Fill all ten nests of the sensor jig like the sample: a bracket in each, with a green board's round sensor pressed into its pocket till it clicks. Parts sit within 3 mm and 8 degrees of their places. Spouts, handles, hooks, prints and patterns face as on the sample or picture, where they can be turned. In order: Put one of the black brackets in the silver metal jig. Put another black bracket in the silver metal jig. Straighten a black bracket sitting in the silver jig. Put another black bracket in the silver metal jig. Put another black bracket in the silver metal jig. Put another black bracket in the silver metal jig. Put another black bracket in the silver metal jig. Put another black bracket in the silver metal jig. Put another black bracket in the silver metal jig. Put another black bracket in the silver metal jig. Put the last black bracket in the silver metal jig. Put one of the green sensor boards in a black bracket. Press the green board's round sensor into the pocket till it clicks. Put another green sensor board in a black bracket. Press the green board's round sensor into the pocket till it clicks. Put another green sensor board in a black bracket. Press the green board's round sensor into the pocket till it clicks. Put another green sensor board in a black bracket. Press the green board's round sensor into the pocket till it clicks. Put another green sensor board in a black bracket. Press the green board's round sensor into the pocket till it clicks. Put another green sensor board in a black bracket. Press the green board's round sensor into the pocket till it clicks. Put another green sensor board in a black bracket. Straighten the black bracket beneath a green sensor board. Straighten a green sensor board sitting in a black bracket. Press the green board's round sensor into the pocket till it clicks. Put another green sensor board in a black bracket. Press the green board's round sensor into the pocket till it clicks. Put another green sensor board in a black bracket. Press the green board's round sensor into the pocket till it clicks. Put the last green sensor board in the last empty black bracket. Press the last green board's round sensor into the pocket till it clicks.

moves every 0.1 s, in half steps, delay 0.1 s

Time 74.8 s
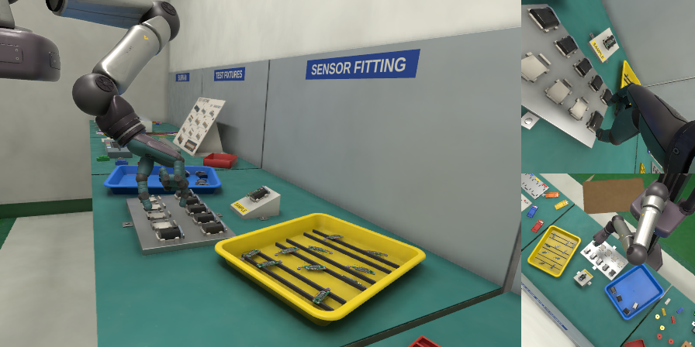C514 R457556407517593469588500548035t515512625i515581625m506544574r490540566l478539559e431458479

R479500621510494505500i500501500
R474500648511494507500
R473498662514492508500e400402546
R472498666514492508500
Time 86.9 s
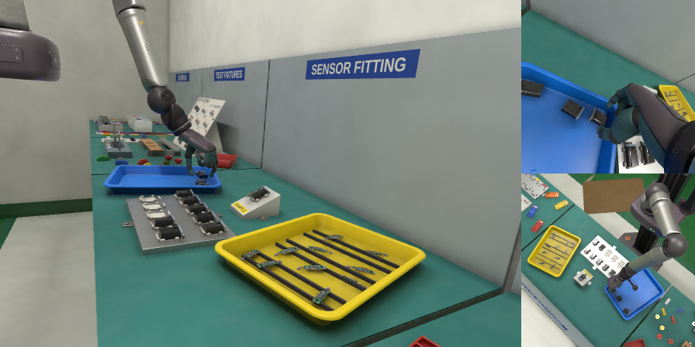C514 R461561490499600506600500509027t515518624i515576625m506544574r490540566l479539559e400429491

R499540498
R497534499
R495526498
R490514497
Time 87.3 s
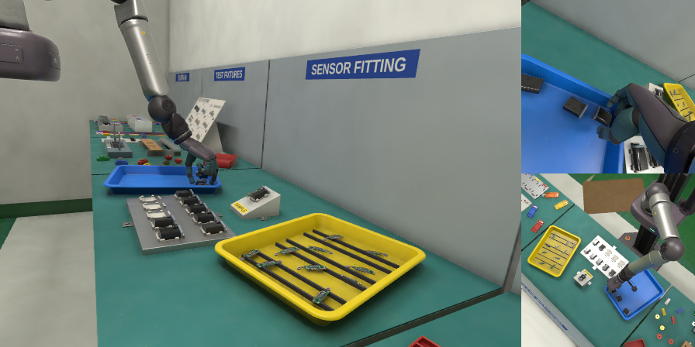C514 R461567490499600506600500509027t515518624i515576625m506544574r490540566l479539559e401435492

R485506499
R480500499
R478496499
R486482497
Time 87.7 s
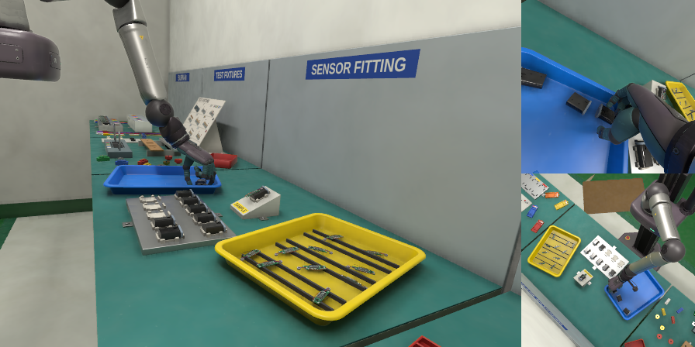C514 R459569490499600506600500509027t515518624i515576625m506544574r490540566l479539559e399437493

R496468495
R507460495
R511462494
R509472495
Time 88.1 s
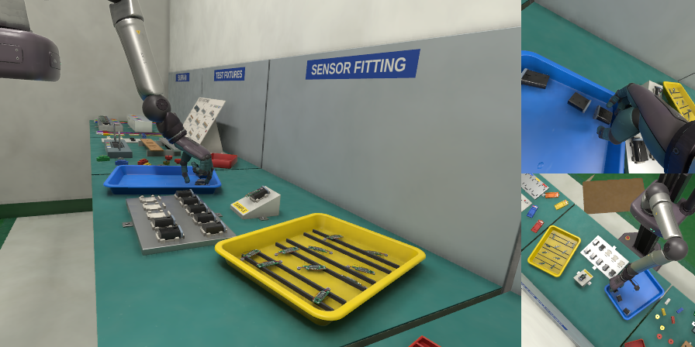C514 R458565490499600506600500509027t515518624i515576625m506544574r490540566l479539559e398432492

hold
hold
hold
R499500498
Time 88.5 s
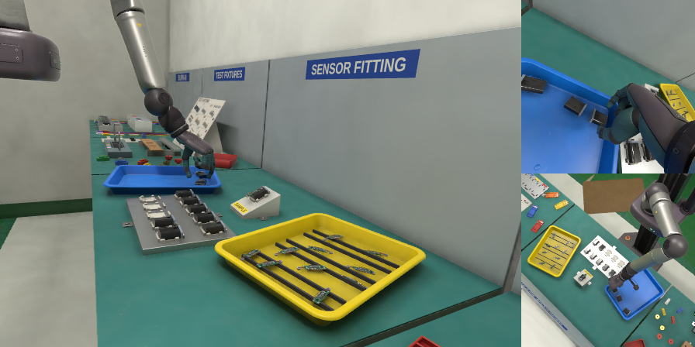C514 R459562489499600506600500509027t515518624i515576625m506544574r490540566l479539559e399430491

hold
hold
hold
R499500498
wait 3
R503506497500492500500
R505516496500486500500
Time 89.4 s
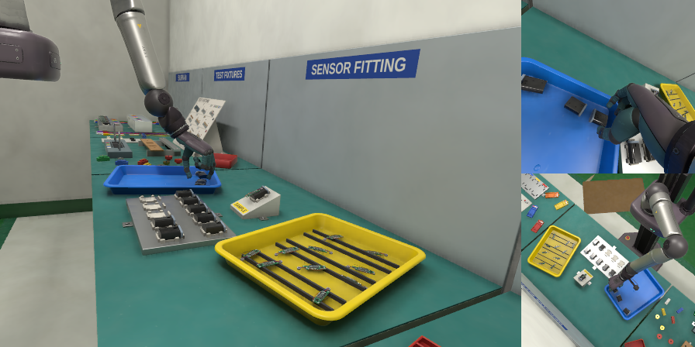C514 R459562490499600506600500509027t515518624i515576625m506544574r490540566l479539559e399430492

R507528495500482500500e535526496
R505536496500486500500
R501538497500490500500
R499536498
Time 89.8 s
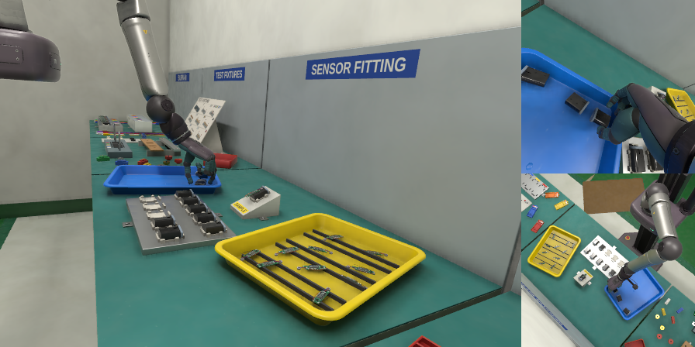C514 R460567489499600506598500518027t515518624i515576625m506544574r490540566l479539559e403434491

R499522498
hold
hold
Rt500505500i500495500
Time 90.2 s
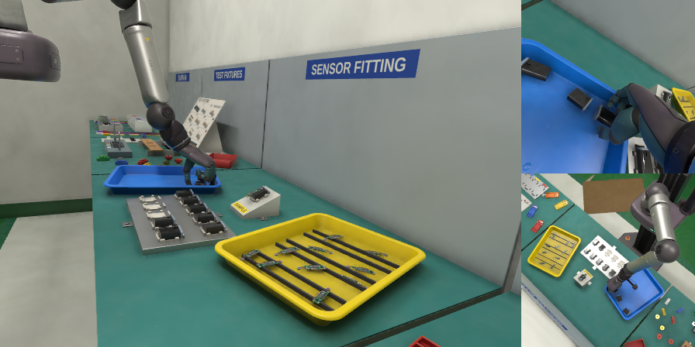C514 R460571489498600506598500520027t515518624i515576625m506544574r490540566l479539559e405438492

hold
hold
Rt500504500i500496500
Ri500496500
